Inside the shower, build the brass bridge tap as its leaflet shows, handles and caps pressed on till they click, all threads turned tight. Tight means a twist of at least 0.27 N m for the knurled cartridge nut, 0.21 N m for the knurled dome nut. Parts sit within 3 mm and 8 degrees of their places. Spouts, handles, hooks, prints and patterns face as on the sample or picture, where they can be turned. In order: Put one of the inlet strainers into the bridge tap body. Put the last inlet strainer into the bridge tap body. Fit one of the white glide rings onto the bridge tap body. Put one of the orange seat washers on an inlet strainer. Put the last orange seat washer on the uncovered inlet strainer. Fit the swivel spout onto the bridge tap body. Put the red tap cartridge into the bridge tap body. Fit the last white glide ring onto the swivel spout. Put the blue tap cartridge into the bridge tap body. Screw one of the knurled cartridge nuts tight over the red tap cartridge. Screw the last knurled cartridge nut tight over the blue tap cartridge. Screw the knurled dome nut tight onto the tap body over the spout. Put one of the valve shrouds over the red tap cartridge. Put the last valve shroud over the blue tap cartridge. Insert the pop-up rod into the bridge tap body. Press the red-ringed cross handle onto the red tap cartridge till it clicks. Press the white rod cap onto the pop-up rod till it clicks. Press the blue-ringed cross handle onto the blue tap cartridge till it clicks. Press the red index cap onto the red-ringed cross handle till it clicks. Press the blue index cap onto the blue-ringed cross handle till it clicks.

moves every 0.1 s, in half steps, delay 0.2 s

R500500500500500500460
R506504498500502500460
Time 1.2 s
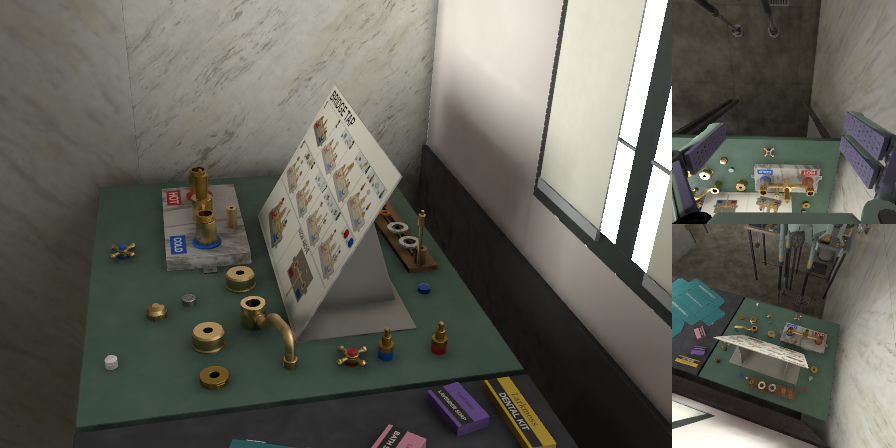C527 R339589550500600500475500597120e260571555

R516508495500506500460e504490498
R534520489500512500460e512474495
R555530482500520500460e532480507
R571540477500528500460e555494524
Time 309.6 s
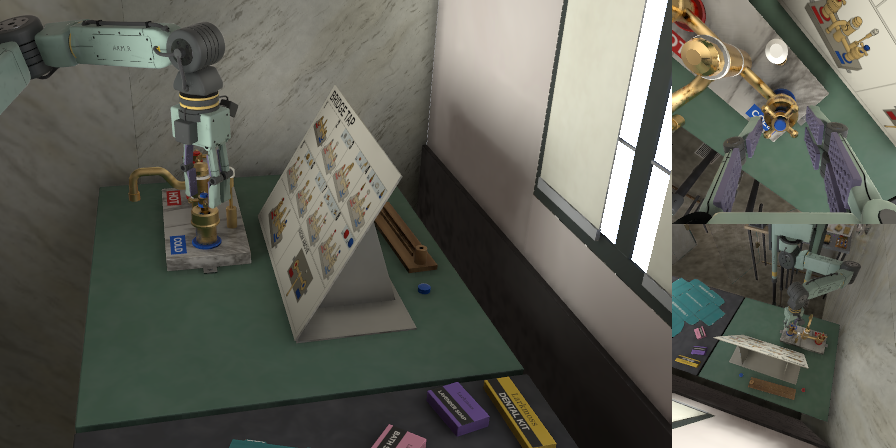C527 R447639556500600501585500447049e365590591

R500462500e502480496
R500482500
hold
hold
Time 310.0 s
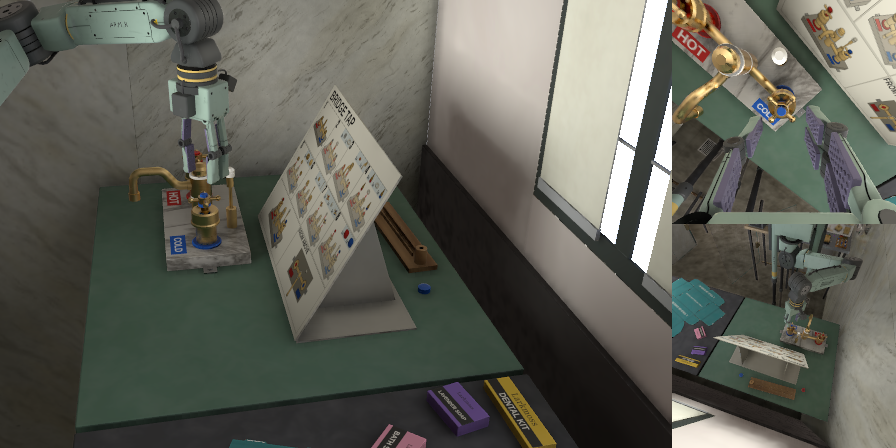C527 R447629556500600501585500447049e365584590

hold
B504500500
B517500500
B533500500
B545500500
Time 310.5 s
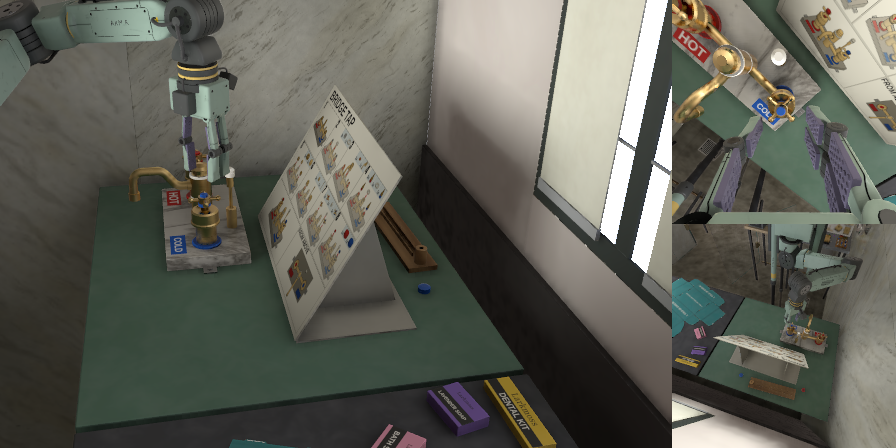C527 R448628556500600501585500447049e366584590

B550499500
B544499500
B531500500
hold
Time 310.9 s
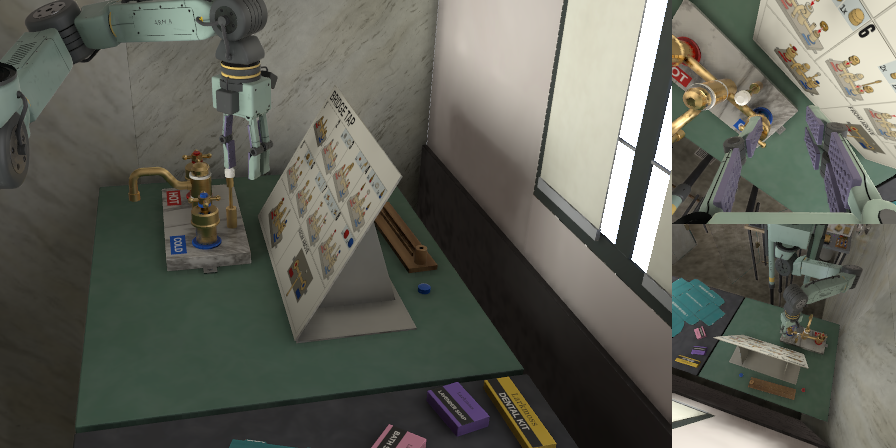C527 R466628560500600501585500447049e382584594

hold
R496496500
hold
hold
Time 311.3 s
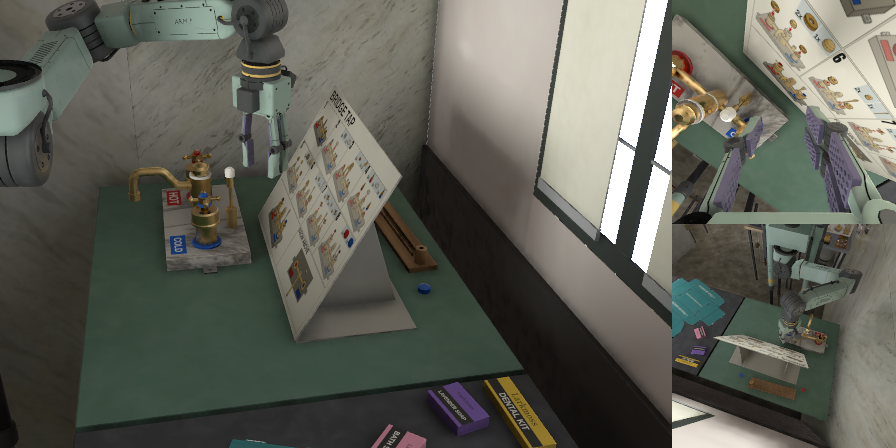C527 R471628562500600501585500447049e390584596

hold
hold
R497496512500500500483e488480495
R495494530e476468493
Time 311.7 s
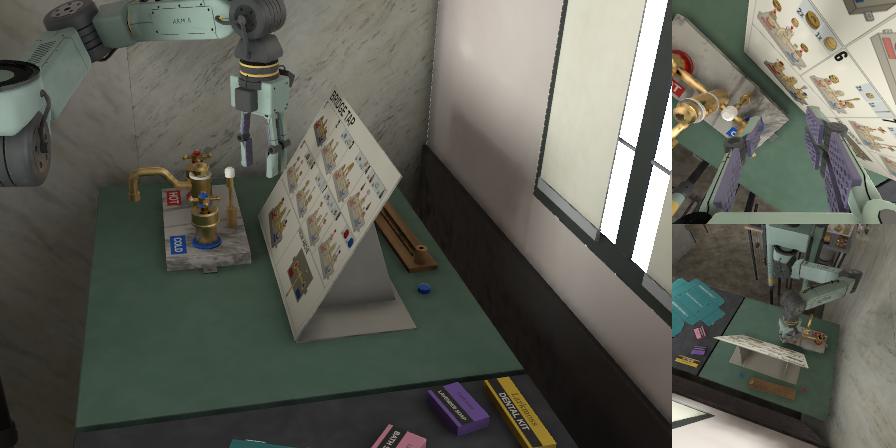C527 R471628562500600501585500447049e389584596

R492492556e468478495
R489494580e466498499
R488496602e466512503
R489496612500498500500e474514503
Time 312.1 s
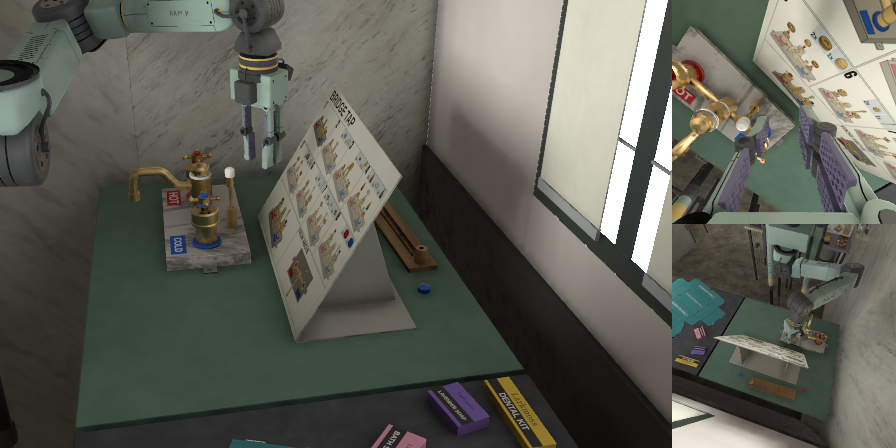C527 R470627570500600501585500447032e385580595

R495500616e486510501
R505504616e500510502
R519514611e522514505
R534522604e540516506
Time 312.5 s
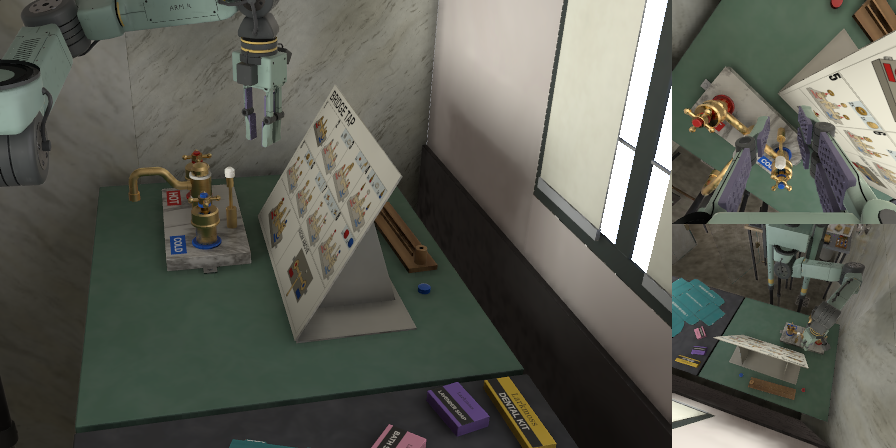C527 R468626593500600500585500448032e380582595

R554536592e562518505
R573546577502498500500e580522501
R584554558e590524498
R592560544e596528492
